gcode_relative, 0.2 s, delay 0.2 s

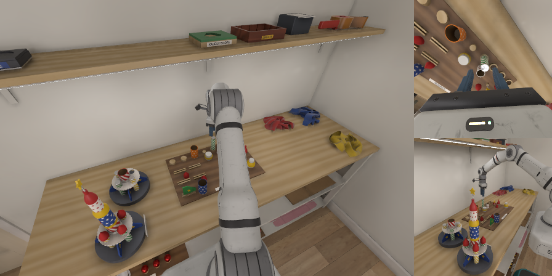R 705 -244 942, 0 1 -100, 76 -65 0, 44. Camera 0 114 1586, 68 -31 -66, -42 -91 0

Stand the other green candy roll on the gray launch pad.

G91 G1 X-0.1 Y0.2 Z-4.2
